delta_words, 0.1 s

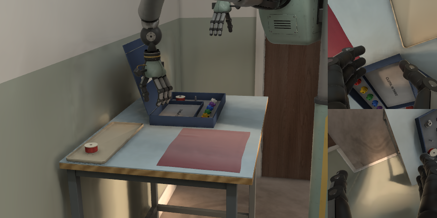R 275 236 2122, 0 100 0, -58 0 -81, 126, tips 0 -75 145, 23 74 147, 0 74 147, -23 74 147. L -49 414 1561, 1 100 0, -74 1 68, 61, tips 0 40 145, 23 -39 147, 0 -39 147, -23 -38 147. Base. Camera 535, -1 28 96, 100 4 0

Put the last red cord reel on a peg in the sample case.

R left 1i500500500m500500500r500500500 L left 46 down 10 near 45 tipaway 0 open 1t500500500i500500500m500500500r500500500 B500500500
